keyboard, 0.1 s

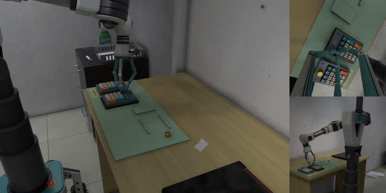R -109 480 986, -3 96 -28, -93 -13 -34, 12, tips 0 -11 199, 12 6 200, -12 6 200. Base. Camera 528, -1 47 88, 100 2 0

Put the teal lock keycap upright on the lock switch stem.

> f2 x12
